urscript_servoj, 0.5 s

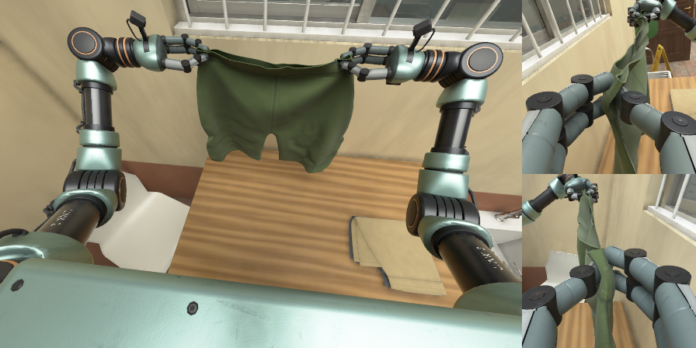R joints 46 21 84 100 -87 32, 612 -145 610, 18 98 -9, 97 -17 17, 0, tips 0 -8 146, 12 3 148, -12 4 147. L joints 45 29 83 106 -85 25, 615 204 610, 25 -96 -9, -94 -22 -26, 0, tips 0 7 146, 12 -4 147, -12 -3 147. Torso joints 881. Base. Camera 129 8 831, 56 6 -83, 10 -99 0
servoj([0.8110, 0.3670, 1.4738, 1.7492, -1.5233, 0.5529]) # right
rq_move(255) # right
set_thumb([0.000, -0.008, 0.146]) # right
set_index([0.012, 0.003, 0.148]) # right
set_middle([-0.012, 0.004, 0.147]) # right
servoj([0.7913, 0.5138, 1.4462, 1.8539, -1.4913, 0.4322]) # left
rq_move(255) # left
set_thumb([0.000, 0.007, 0.146]) # left
set_index([0.012, -0.004, 0.147]) # left
set_middle([-0.012, -0.003, 0.147]) # left
set_torso([0.881])
set_base([0.000, 0.000, 0.0000])

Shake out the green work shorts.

servoj([0.8110, 0.3686, 1.4747, 1.7493, -1.5240, 0.5543]) # right
set_thumb([0.000, 0.017, 0.131]) # right
set_index([0.012, -0.018, 0.137]) # right
set_middle([-0.012, -0.014, 0.137]) # right
servoj([0.7911, 0.5145, 1.4477, 1.8542, -1.4910, 0.4332]) # left
set_thumb([0.000, -0.018, 0.131]) # left
set_index([0.012, 0.017, 0.136]) # left
set_middle([-0.012, 0.017, 0.136]) # left
